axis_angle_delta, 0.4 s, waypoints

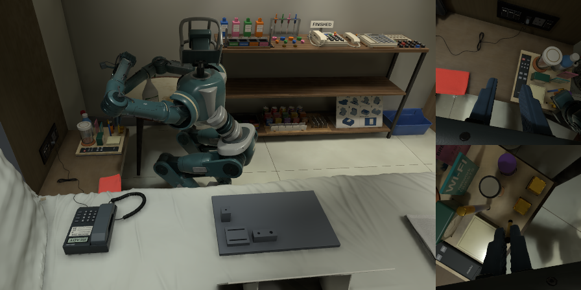R 535 45 512, 21 -7 -98, -32 -95 0, 7. L 417 239 813, 50 27 -83, 46 -89 -1, 30. Base. Camera -521 1398 1547, 24 -77 -59, -94 -33 4

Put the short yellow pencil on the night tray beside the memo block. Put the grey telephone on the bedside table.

right position: 0.0 0.1 -0.9; gripper: 0.8
left position: 0.0 0.0 0.0
